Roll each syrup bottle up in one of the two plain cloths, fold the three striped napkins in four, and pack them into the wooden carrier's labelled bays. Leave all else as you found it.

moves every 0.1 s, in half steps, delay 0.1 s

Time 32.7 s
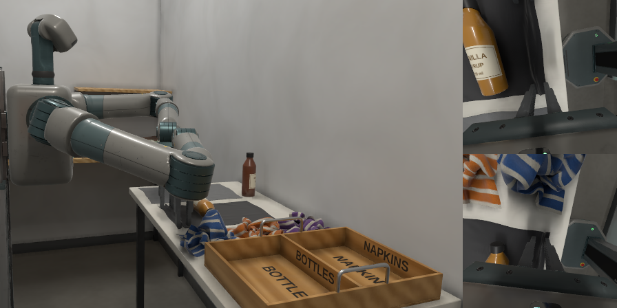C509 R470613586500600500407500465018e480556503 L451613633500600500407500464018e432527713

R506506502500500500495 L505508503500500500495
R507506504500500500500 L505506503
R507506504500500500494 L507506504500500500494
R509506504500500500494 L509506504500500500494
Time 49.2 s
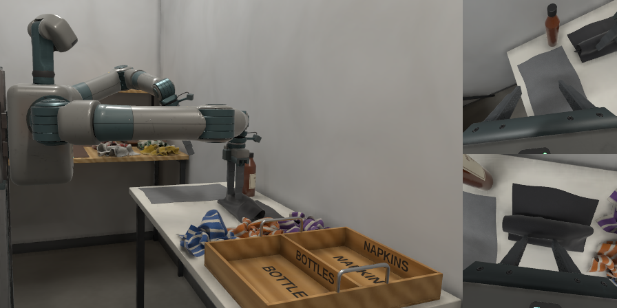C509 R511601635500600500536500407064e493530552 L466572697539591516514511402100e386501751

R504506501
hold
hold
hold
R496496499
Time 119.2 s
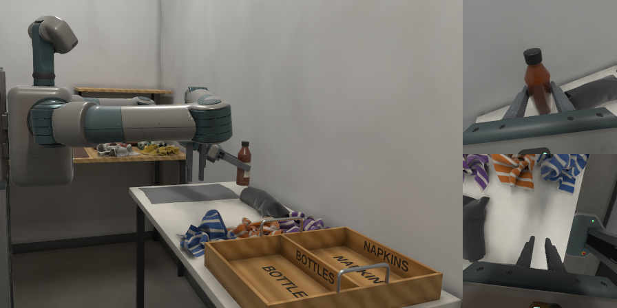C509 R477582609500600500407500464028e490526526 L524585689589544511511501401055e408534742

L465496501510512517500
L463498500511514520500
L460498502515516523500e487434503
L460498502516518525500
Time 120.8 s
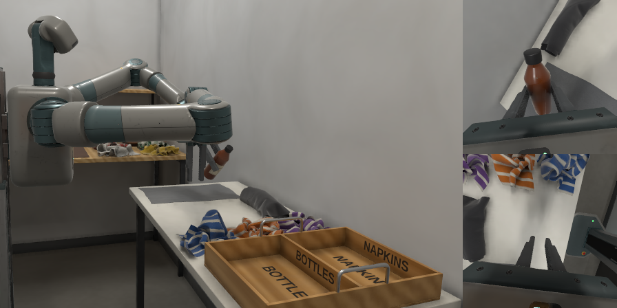C509 R477582609500600500407500464028e490526526 L496586691548588504455528415055e402493736

L450500501519522530500e513476474
L450500501518520527500e513478474
L448502501518520527500e515482475
L444506502519522530500e517484475
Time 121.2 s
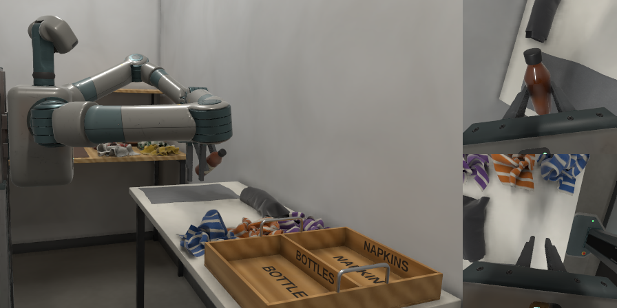C509 R477582609500600500407500464028e490526526 L486587691530595510438527426055e404488731

L440508501520524532500e520488472
L436510500520524532500e522490471
L434514499520524534500e526500474
L434516501522524535500e529518483
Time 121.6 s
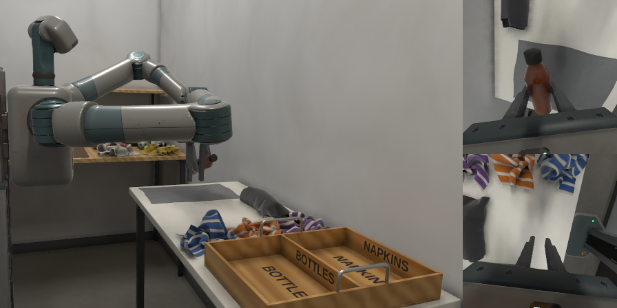C509 R477583609500600500407500464028e490526526 L476589691514597518424522439055e408487727

L434518499522524535500
L436520500520524532500
L440520499519522530500
L443522497518520527500
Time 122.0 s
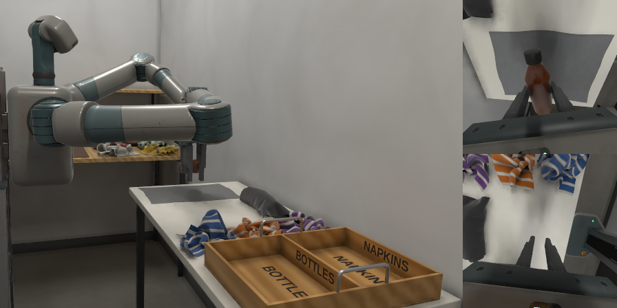C509 R477582609500600500407500464028e490526526 L465592691497596529413512453055e413489724

L451522497515516523500
L459524499513514520500
L467524500510510515500
L476526498506508510500
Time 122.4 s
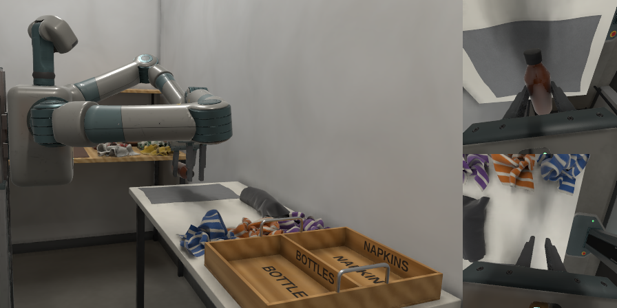C509 R477582609500600500407500464028e490526526 L457596691488592537407503462055e417491720

L486528498503504505500e515532500
L492534498e513548512
L494538498
L496540499500500500500
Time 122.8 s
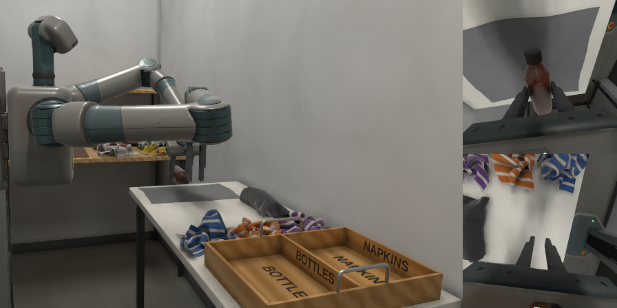C509 R477582609500600500407500464028e490526526 L455602691485591539406500465055e420498721

L496536499
L496528499
L499518498
hold
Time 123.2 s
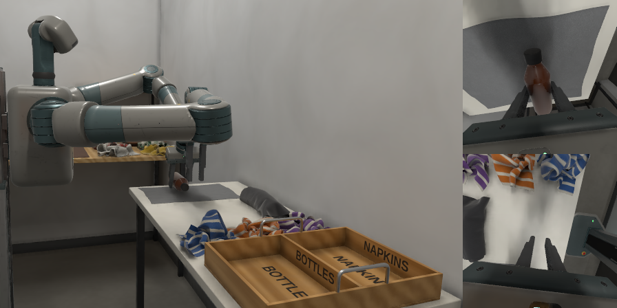C509 R477582609500600500407500464028e490526526 L455608691485591539406500465055e421502721

hold
L498498499
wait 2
L498500499
L498504499
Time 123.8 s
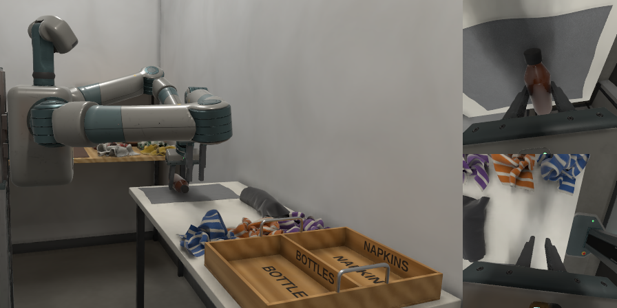C509 R477582609500600500407500464028e490526526 L455609691485591539406500465055e421502721

L498508499
L498508499
L498506499
L498506499
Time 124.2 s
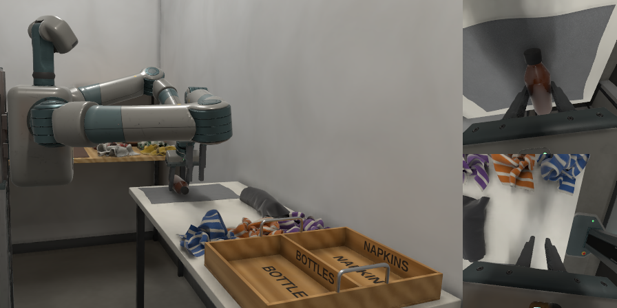C509 R477582609500600500407500464028e490526526 L455610691485591539406500465055e422503721

L498506499
L498506499
L498506499
L498498499
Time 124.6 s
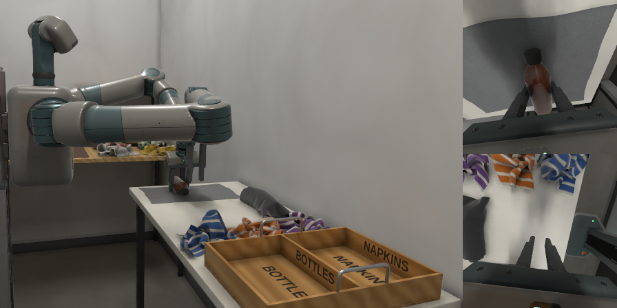C509 R477582609500600500407500464028e490526526 L455611691485591540406500465055e422504721

hold
hold
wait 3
L498502499500500500510
L498504499500500500508
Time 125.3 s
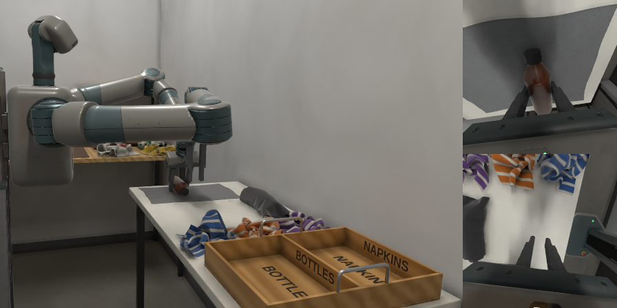C509 R477582609500600500407500464028e490526526 L455611691485591539406500465055e422504721

hold
L498504501500500500508
hold
hold
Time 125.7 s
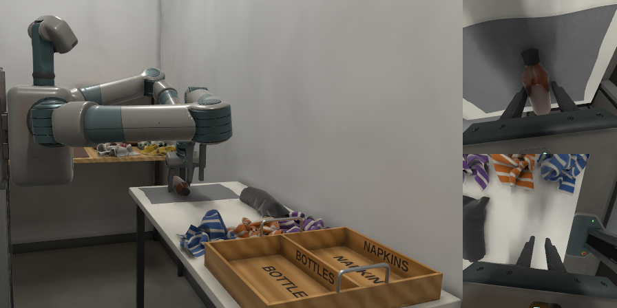C509 R477582609500600500407500464028e490526526 L455612691485591540406500465070e422504721

L498502499
L498502499500500500510
hold
hold
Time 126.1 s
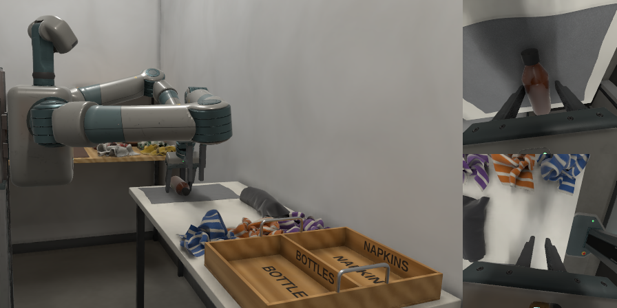C509 R477582609500600500407500464028e490526526 L455612691485591540406500465081e422504721

hold
R493502502 L501480496
R489504503 L502458492
R481508509 L503434488
R476510512 L503424488
R472514520 L501422488e484450492
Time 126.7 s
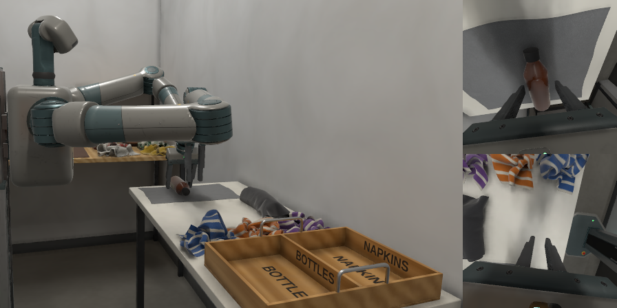C509 R476583610500600500407500464028e490526527 L455606690485591540406500465081e421501721

R469516523 L500432492500500500495
R463518530 L497452495
R460520535 L489474501496500499492
R452522549 L470490511491500496500
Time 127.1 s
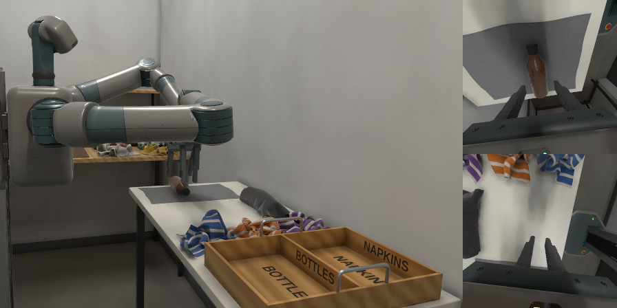C509 R471585613500600500407500464028e491527532 L456594688485591539406500465076e418494720

R444526562 L449500522485500494492
R436530576 L430504531477500492500
R433532582 L418506536473500491492
R435534582e500514610 L415506533473500491500e388512603
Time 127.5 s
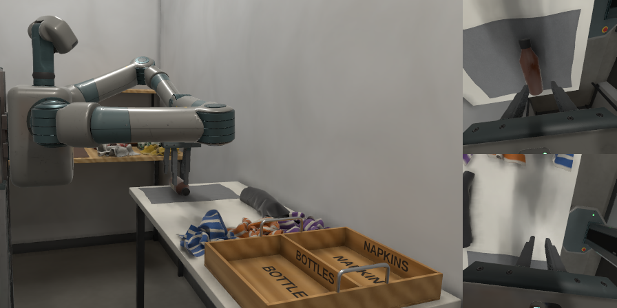C509 R461590625500600500407500464028e493530549 L447593692489595531406500465052e405493734

R438536579e495514604 L418508530473500491495e387516592
R445536568 L428510522477500492500
R452538558 L440516517481500493495
R458540551 L447526511485500496500
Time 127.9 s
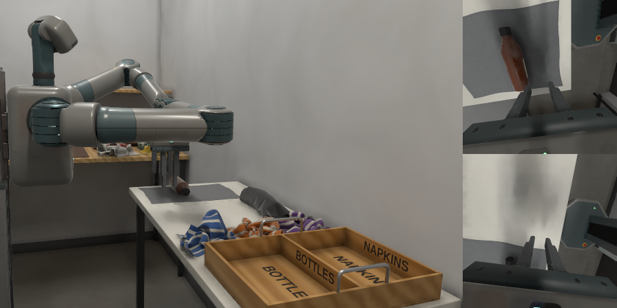C509 R451595636500600500407500464028e492532562 L435594697494598518406501465047e390495745

R458544549 L452536508485500496496
R461544548 L455546507485500496500
R464544544500500500500 L455550507486498496495
R467542537 L459554506488500497500
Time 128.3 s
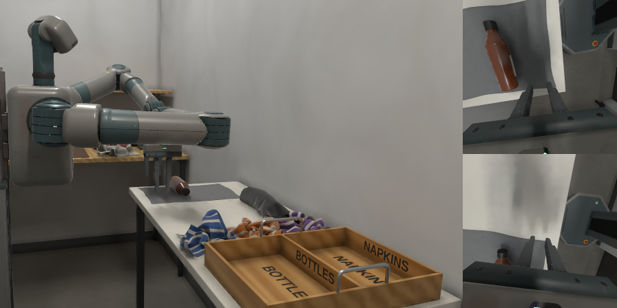C509 R444603646500600500407500464028e489538576 L426601699498600507406500465033e376504755

R473538532 L466552503489500495496
R479532525 L473544501
R483524518 L482534499495500497500
R489514510 L488522499496500499500
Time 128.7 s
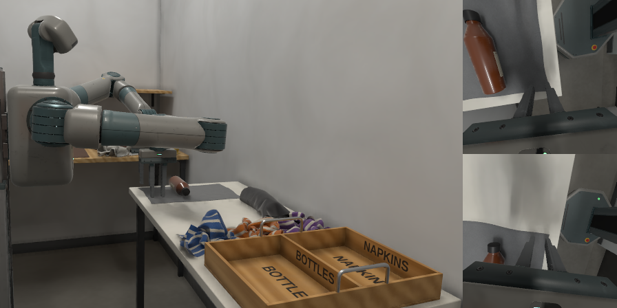C509 R439609651500600499407500464028e487542583 L420609700500600501406500465029e370511759

hold
hold
hold
hold
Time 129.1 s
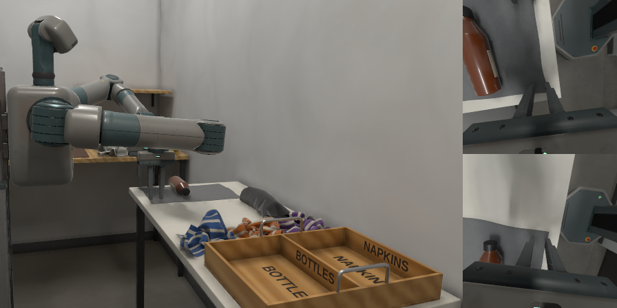C509 R438611652500600500407500464028e487543583 L420611700500600500406500465029e369512760

hold
hold
L501500496
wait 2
L499502498
hold
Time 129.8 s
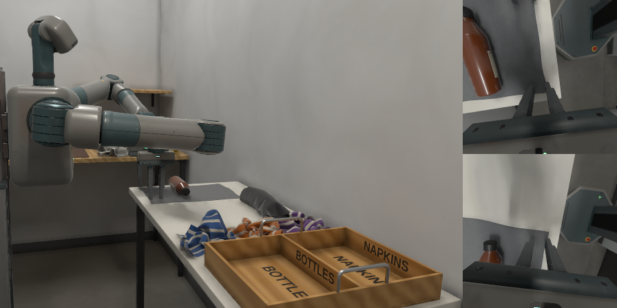C509 R438611652500600500407500464028e487543583 L420611699500600500406500465029e369512760

hold
R501504498 L498504499
R501508498 L498506499
R501512498 L498510499
R501512498 L498510499
R501512498 L498510501
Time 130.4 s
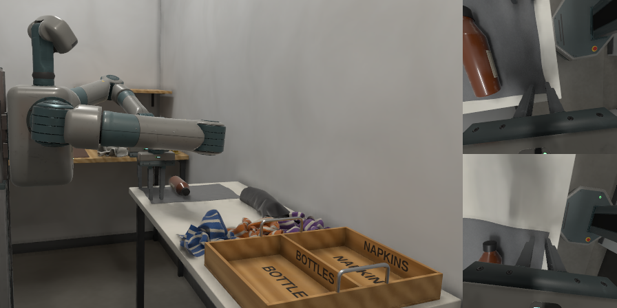C509 R439611652500600500407500464028e487543583 L420612699500600500406500465029e370512760

R501510498 L498508501502498501500
L498506499
hold
L501502498500500500500
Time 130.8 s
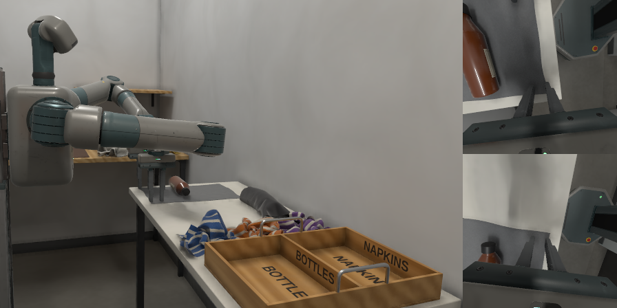C509 R439613652500600500407500464028e487544583 L419613700500600500407500464029e370513760

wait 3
R500502500
R500504500 L498504499
L498506499
R499504498 L499508498
R499506498
hold
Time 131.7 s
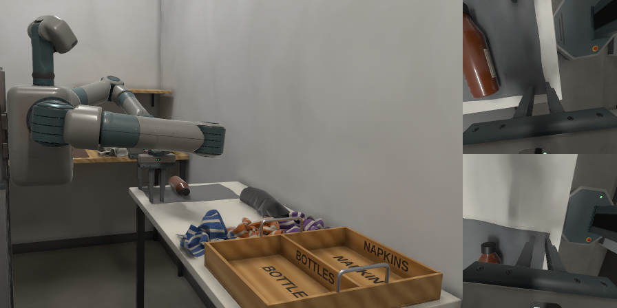C509 R439613653500600500407500464028e487544583 L420613700500600500407500464029e370513760

L498506499
hold
R501506498500502500495 L498506499500500500494
L500506500
R502504499500500500494 L502506501500500500490
R504504501 L504506501
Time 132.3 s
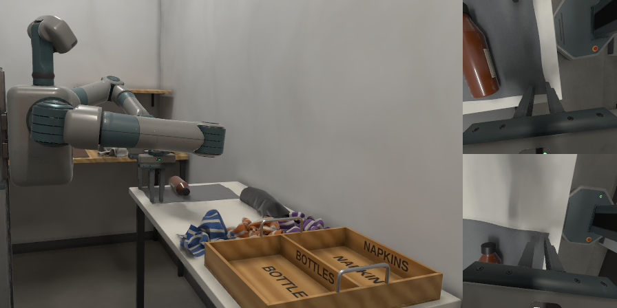C509 R439613653500600500406500465018e487545583 L420613700500600500407500464029e370513760

R506506502500500500495 L506506502500500500490
L504506501500500500494
R506506500500500500494 L506506502500500500491
R506506500500500500494 L506506502500500500493
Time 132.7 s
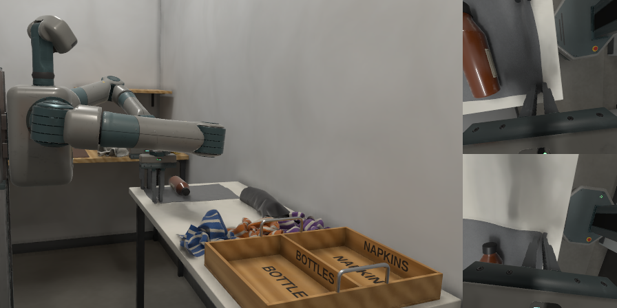C509 R440613653500600500406500465004e487545583 L421613700500600500407500464010e370513760

R506506500500500500495 L506506502500500500495
hold
hold
hold
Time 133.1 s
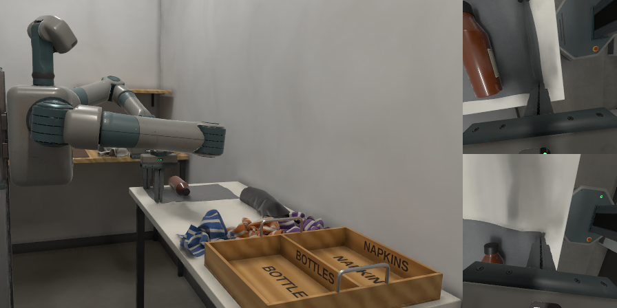C509 R440613653500600500406500465002e487545582 L421613700500600500407500464003e371513760

R506492500 L505492503
R510478503 L511478505
R517462505501500498500 L516462508502500499500
R519454505 L522454510
R525450507 L528452512
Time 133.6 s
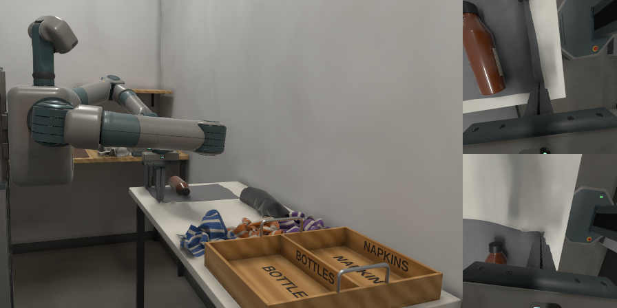C509 R443609654500600500406500465002e487541582 L423609701500600500407500464003e370511759

R530452510499500502500 L532452513499500502500
R538456512497500505500 L538454512498500506500
R544458514496500507500 L542458513498500508500
R546466514496500509500 L543466516497500512500e531478483
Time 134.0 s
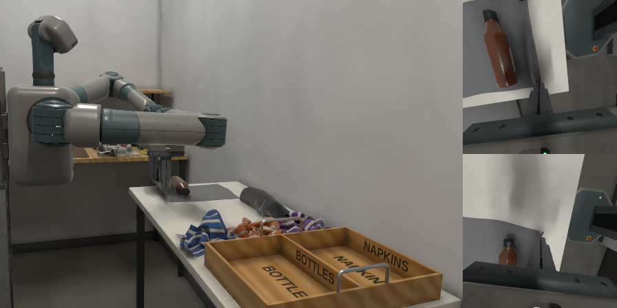C509 R447602656499600500406499465002e488537581 L428602703499600500407499464003e370508759

R546476514496500514500 L545474516496500514500e538482481
R544484514493500517500 L545484516495500517500e547490479
R544490514492500521500 L543490516492500521500e554500477
R544494514492500523500 L542494515492500523500
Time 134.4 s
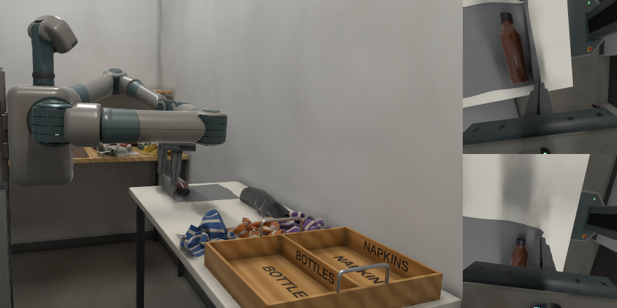C509 R455597659491600497407490465002e488535581 L436597706491600497407491464003e376505756

R540496513492500523500 L540496513492500523500
R538500512492500523500 L538500512492500523500
R536504512492500523500 L536504512492500523500
R534508511492500521500 L534506513492500521500
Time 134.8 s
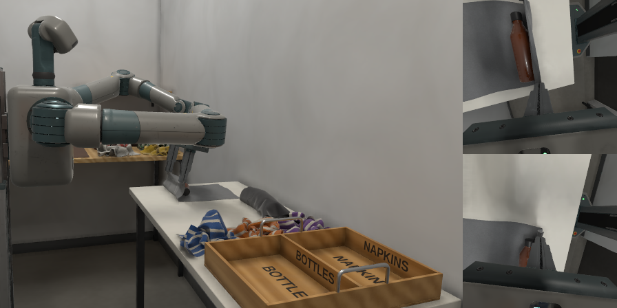C509 R462596662477597492409476466002e487537583 L443596709478597491409476465003e386506752

R531508508493500519500 L530508512494500521500
R527510507493500519500 L526510511495500519500
R525512507493500519500 L525512509495500519500
R523516506493500517500 L523516508495500517500
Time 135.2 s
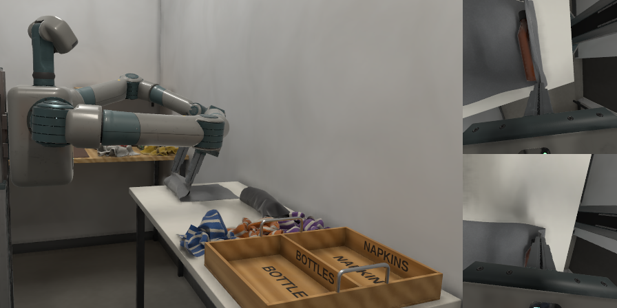C509 R469597664464592487414462467002e485541589 L450597712464592486414462467003e398511746

R521518506493500517500e484504537 L521518508495500517500e547522469
R519520505494500515500e484500535 L519520507496500515500
R517520505494500513500e484496535 L515520506496500514500
R514518502495500511500 L511518505497502512500
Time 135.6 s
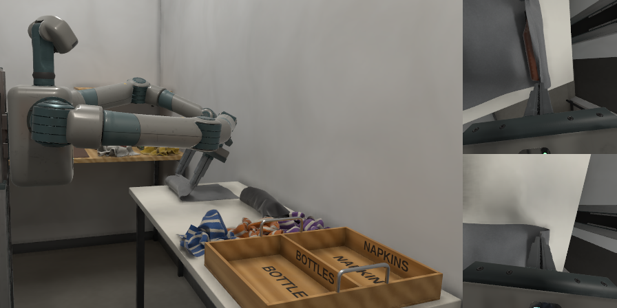C509 R472600665456588484418453469002e483542593 L453600713456588483418453468003e404514743

R510514501 L508514502498502508500
R504508499497500503500 L504510501
L502506501499500502500
hold
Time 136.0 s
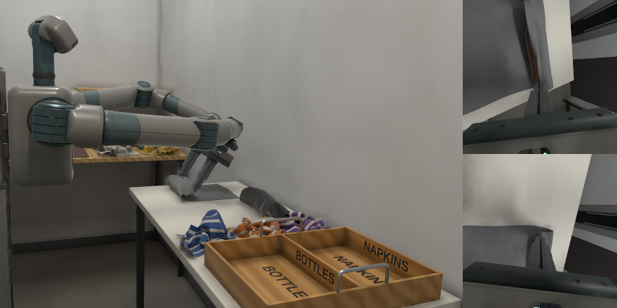C509 R474602666451585482420447470002e481542597 L455602713451585481420448470003e409518740

hold
hold
R503504497 L498504499
R504506499500498500500 L502506501
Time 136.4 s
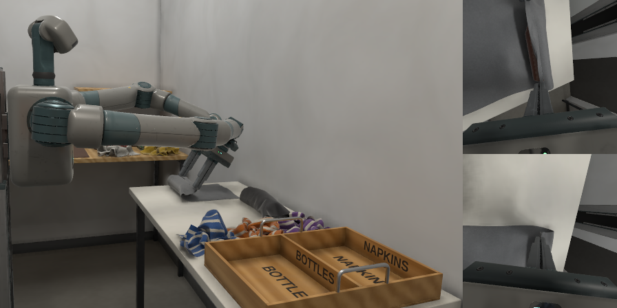C509 R474602666451585482420447470002e481542598 L455602714451585481421447470003e409518740

R506508500 L503508503502502501500
R508510500498498499500 L505510503
R508510500 L503510503
R506508500498498499514 L503510503502500501514
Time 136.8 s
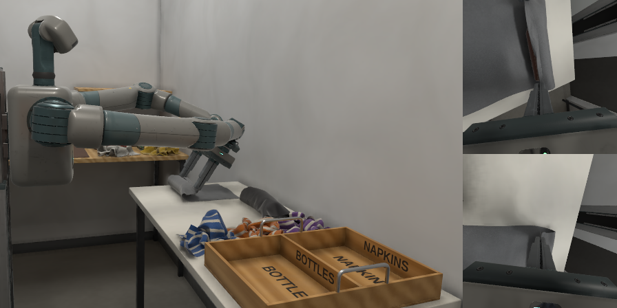C509 R475603667450585481421447470002e480543599 L456603714450585481421447470003e410519739

hold
hold
R499502498
hold
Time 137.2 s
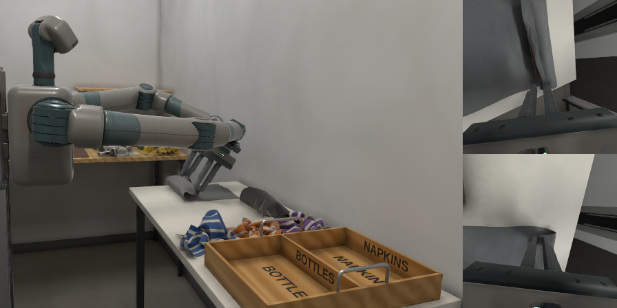C509 R476604667451585480421447469016e479543601 L457604715450585482421447469017e410520738

R501502498 L501502498
L502502499
R500502500
R500502500 L501502498
hold
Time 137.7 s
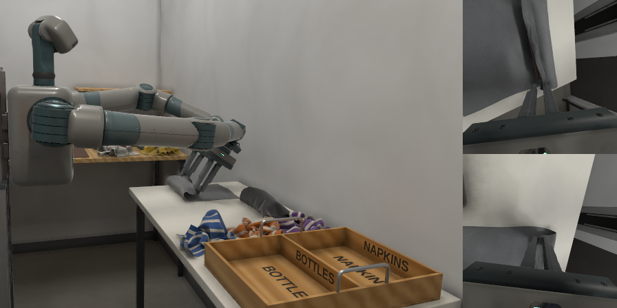C509 R476604667451585480421447469016e479543601 L457604715450585482421447469017e411520738

hold
hold
R504490499501502496503 L504488501501500496503
R510478501504502493504 L511476505502500494504
R516466500506502487500 L516462508502500492500
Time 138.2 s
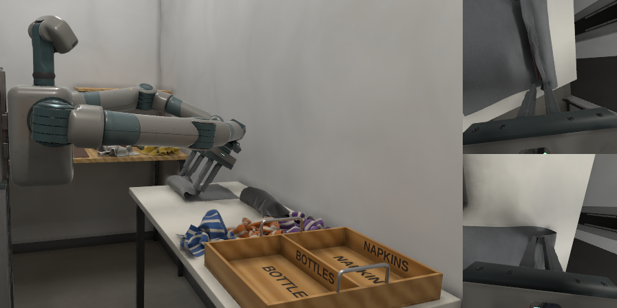C509 R477603667452586481420448469020e479542600 L458603715452586482420448469021e410519738

R518460501506500485500 L518456509503500490500
R519458499507500483500 L518458509504500486500
R518460496507500483503 L514462508506500485506e484466506
R513464491507500483500 L508470502507494487500e484468506
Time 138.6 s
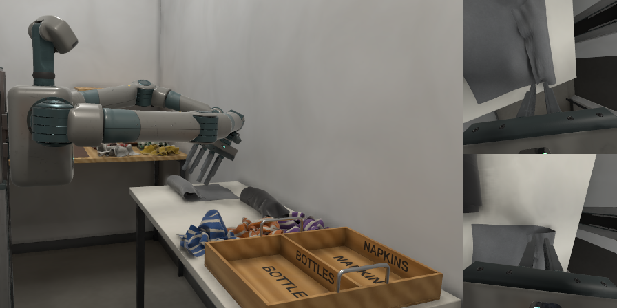C509 R480597667459590484416456468023e481537598 L461596717457588483417453469027e409516739

R506468485506500485500 L503476497508486492504e486472505
R504470478506500485500 L498484491510478494500
R503474472506498485500 L497486487510472494503
R501474465507498483500 L494486482512470493500
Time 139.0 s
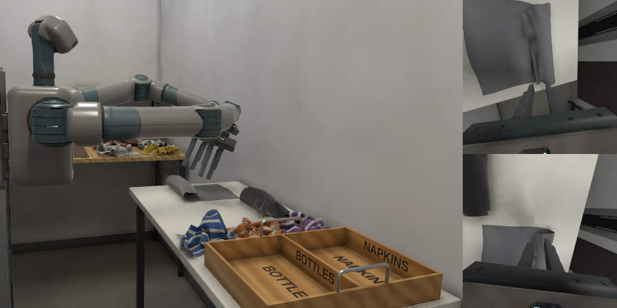C509 R482591664469594488412467466023e485531590 L462592716463592485419460457034e405510741

R500474461507498483503 L494486478514466493504
R499476456507498483500 L494488476515464491500
R498478454506498485500 L493490473515462491504e480468505
R499478450506500485500 L493490473515460491500
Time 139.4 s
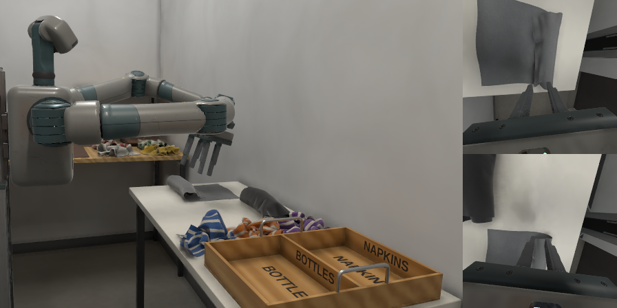C509 R482587659478597491410476464026e487527582 L461590713469594486427467441042e402507742

R497480448506500487500 L491490473517460492503
R497482448506500487500 L491492473517460492500
R497482448505498489500 L491494473517460492504
R497484448503498488500 L492496475515460491500
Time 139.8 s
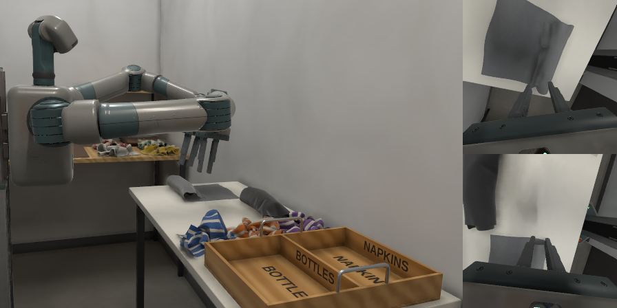C509 R482584650486599495408485463026e490524571 L460589708477597489442477422049e398501743

R495486447503498490500 L492498475515460491503
R497488450502500492500 L494500478512462493500
R496490451503500495500 L494502478510464492503
R497492450502500494500 L494502478508464494500
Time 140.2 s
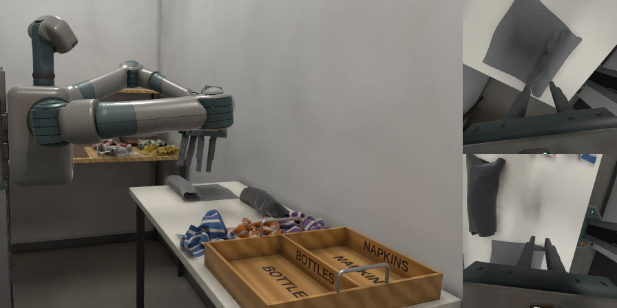C509 R482581641492600497408492462026e492521558 L459588704485599493463488408055e396495742

R497492448502500494500 L492504477508462494500e493496502
R498492446502500494500 L492506477506460493500e493498504
R496492443 L492508477506458491505e493498502
R497494441501500496500 L492508475506458493500e495502505
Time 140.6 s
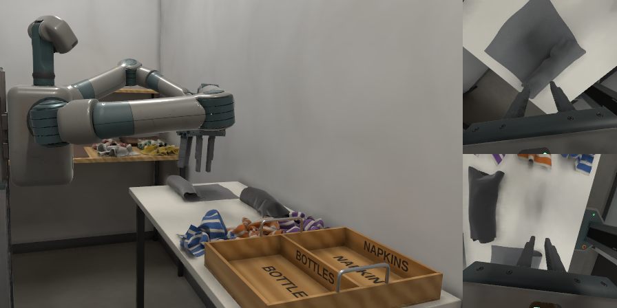C509 R482579632496600498408495462026e492520549 L458589700490599494485493401060e394494743

R497494441501500496500 L492510475506458493503e496510507
R497494441501500496500 L494510478506458493500e498508506
R496494443501500496500 L493512480506460493500
R496494445501500496500 L493510480506462493500
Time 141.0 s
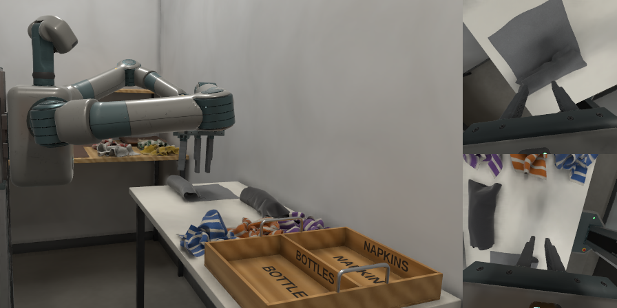C509 R482578623498600499407498462026e492520541 L457591697495600496507497400063e394495743

R497496450 L492510481506466493505
R497496456501500498500 L494510484506470493500
R498498462501500498500 L493510486503474495503
R498498468 L495510488503478497500
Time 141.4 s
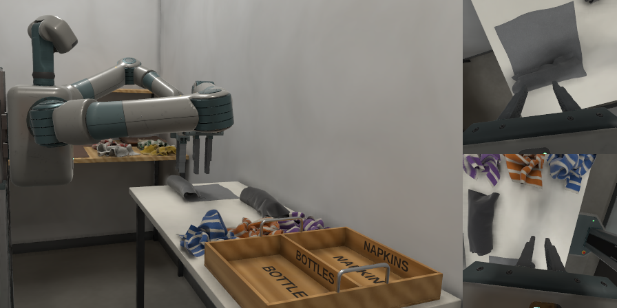C509 R482577614500600500407500462026e490520530 L456593694499600499528500404071e394493742

R498500475 L496508491501484496500e504506499
R498500485 L498506493501490498500e504508501
hold
hold
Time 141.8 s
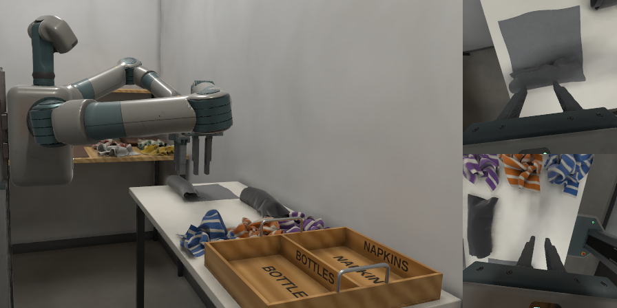C509 R482577611500600500407500462026e490520527 L456593693500600500535500406071e395493742

L498500499
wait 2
L498504499
L498510499
L496514499
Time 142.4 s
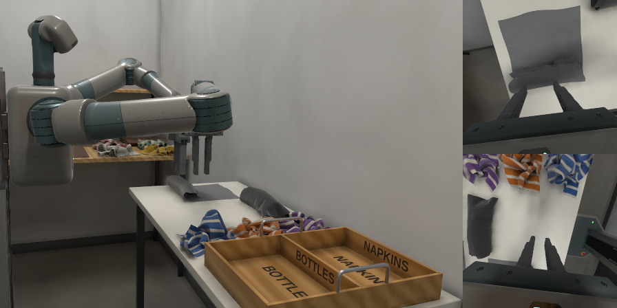C509 R482577611500600500407500462026e490520527 L456594693500600500535500406071e395494742

L496518499502500501500
L496520499
L497520497
L497516497
